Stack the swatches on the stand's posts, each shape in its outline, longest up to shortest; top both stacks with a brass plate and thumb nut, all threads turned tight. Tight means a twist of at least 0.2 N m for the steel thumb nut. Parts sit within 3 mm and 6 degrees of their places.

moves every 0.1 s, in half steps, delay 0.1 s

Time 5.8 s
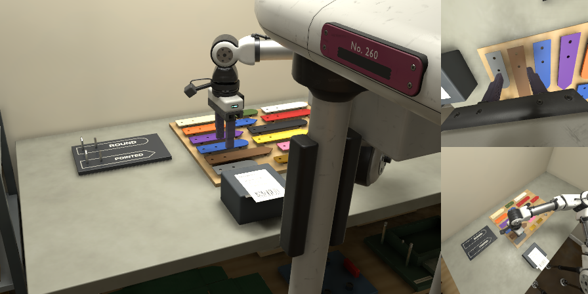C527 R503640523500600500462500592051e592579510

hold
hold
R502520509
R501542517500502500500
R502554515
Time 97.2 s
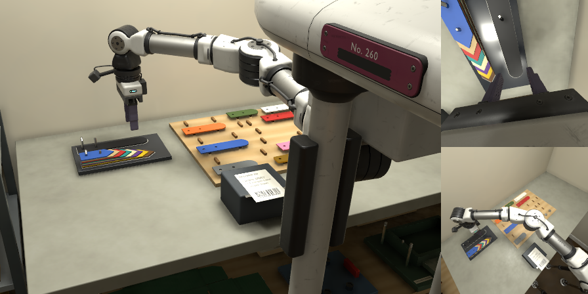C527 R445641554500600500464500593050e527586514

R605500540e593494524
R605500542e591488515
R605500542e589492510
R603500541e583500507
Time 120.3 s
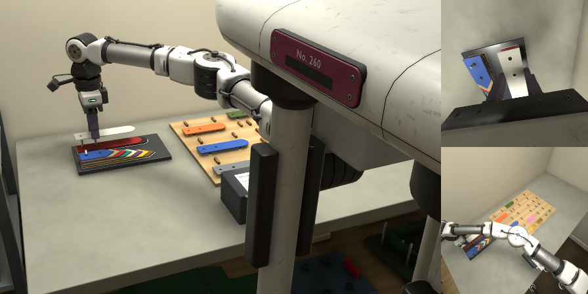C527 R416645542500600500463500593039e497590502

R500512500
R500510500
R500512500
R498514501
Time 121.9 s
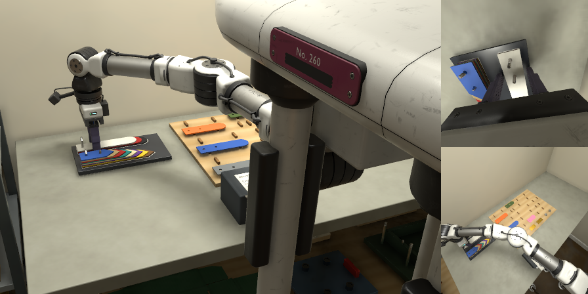C527 R416653542500600500463500593050e497594502

hold
R500488500
R502472501
R510454501
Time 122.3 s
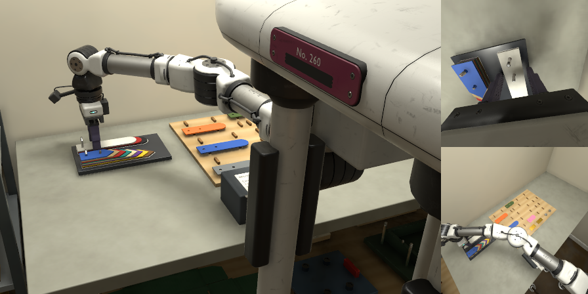C527 R416650542500600500463500593050e497592502

R523446500
R552458498e564470530
R579476499e597472540
R602492500e619484542
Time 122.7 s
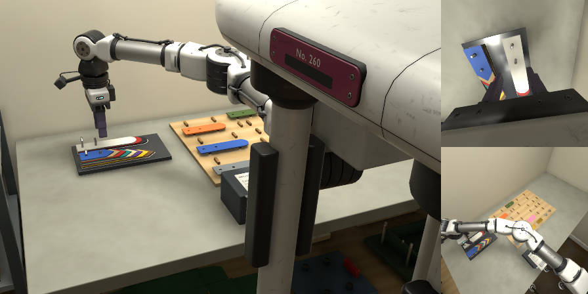C527 R426642542500600501463499593050e509587507

R611498498e625492535
R613500496e622492526
R613500498e616492516
R613500498e616496508
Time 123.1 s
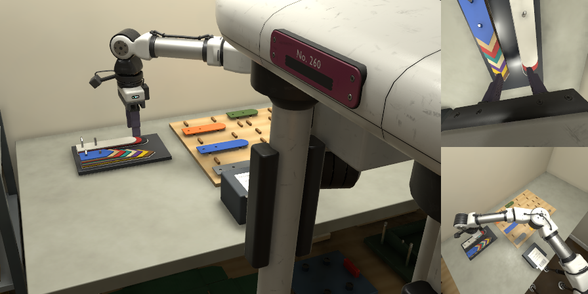C527 R448641541500600501463499593050e534585513

R615502499e614498501
R615502499e610496493
R613500498e606492486
R613500498e605496480
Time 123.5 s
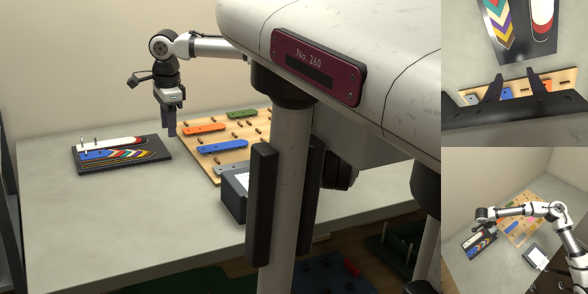C527 R472641541500600501463499593050e558584512

R611502498498498499500e605500473
R604508498e593504472
R590514498498500499500e578508472
R560518500e551512481
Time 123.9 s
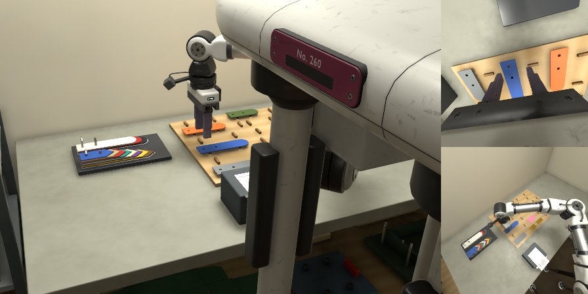C527 R493643541500600500463499593050e577584506

R531520500e526512491
R511514499e507506498
Re502500499
hold
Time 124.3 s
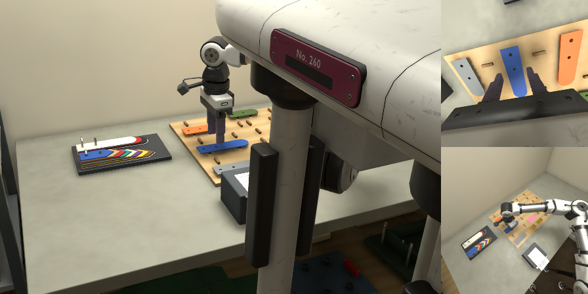C527 R497646541500600500463500593050e580586505

hold
R500512500
R500524500
R500532500
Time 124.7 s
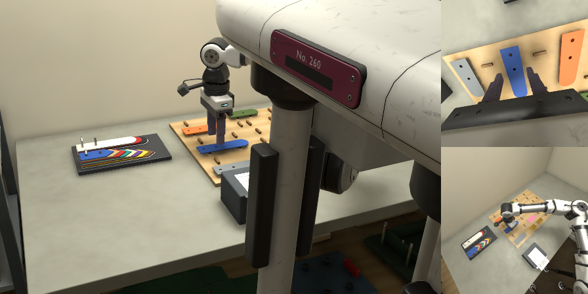C527 R498648541500600500463500593050e580587505

R500530500
R500522500
R500514500
hold
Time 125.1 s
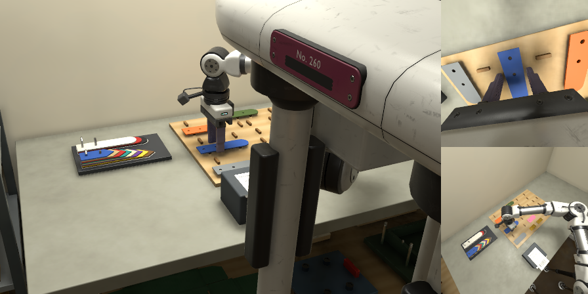C527 R497653541500600500463500593050e580590506

R500502500
R500500500500500500479
hold
hold
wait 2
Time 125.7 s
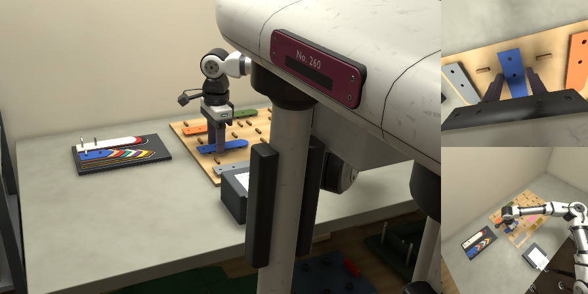C527 R497653541500600500463500593041e580590506

hold
R500498500
R500488500
R498472501
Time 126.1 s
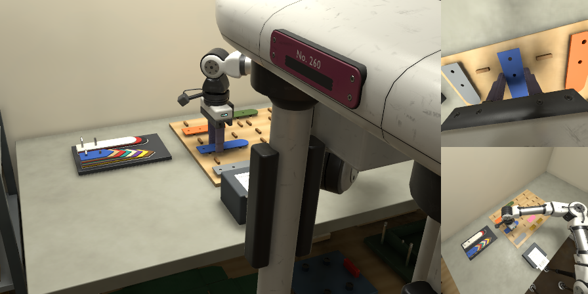C527 R497652541500600500463500593039e580590506

R489452501e489470501
R475442501e476462506
R444454501
R417476500
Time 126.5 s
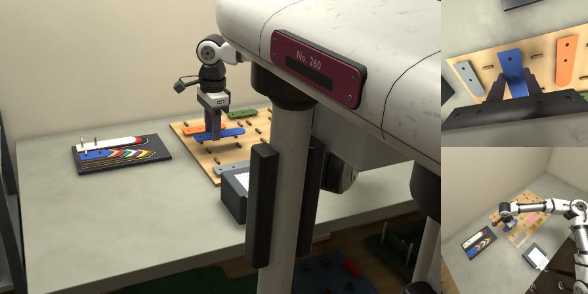C527 R492642541500600500463500593039e575584507

R396494500
R389498502e399498526
R385500501e395498520
R385500503e392500513
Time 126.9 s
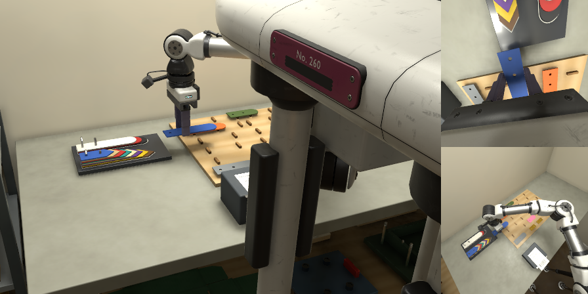C527 R469641541500600499463501593039e555584512

R385502501e388504508
R385502501e390508500
R385500501502502501500e384504492
R385500503
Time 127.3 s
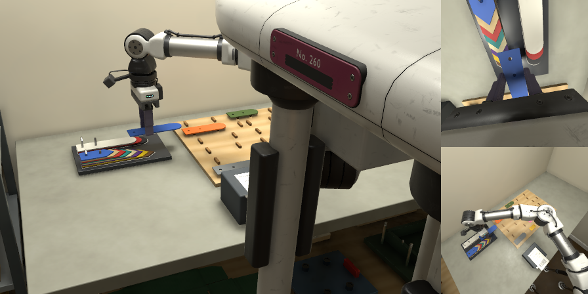C527 R446641541501600499463501593039e531585513

R387500504
R393502503
R408502503
R425504502
